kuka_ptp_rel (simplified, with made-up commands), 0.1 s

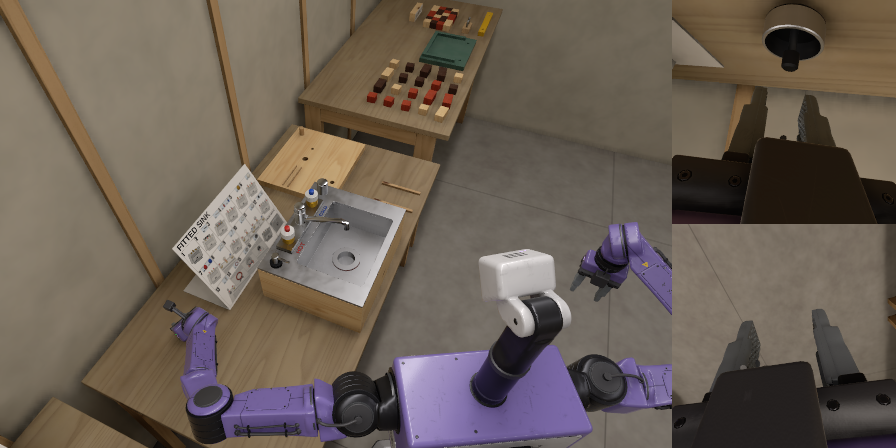R joints 99 98 104 127 49 139 13, 341 -400 328, 0 0 -100, 59 81 0, 50. L joints 138 94 15 80 -126 -38 -102, 469 733 89, 48 51 -71, -72 69 0, 31. Torso joints 764. Base. Camera -231 310 1323, 65 -5 -76, -8 -100 0

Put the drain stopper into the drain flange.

R: PTP_REL {A1 -0.01, A2 -0.09, A3 0.00, A4 -0.03, A5 -0.02, A6 0.02, A7 0.04}
L: PTP_REL {A1 -0.09, A2 -0.44, A3 -0.38, A4 -0.14, A5 0.05, A6 0.35, A7 0.35}
